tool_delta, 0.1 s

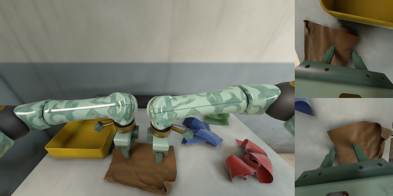R 44 382 223, 0 100 1, -9 1 -100, 58. L -76 383 238, 0 100 0, 8 0 100, 54. Base. Head 0 32. Camera 1243, 0 52 85, 100 0 0

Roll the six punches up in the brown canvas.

R500500505500500500499 L500500504500500500499 E499500
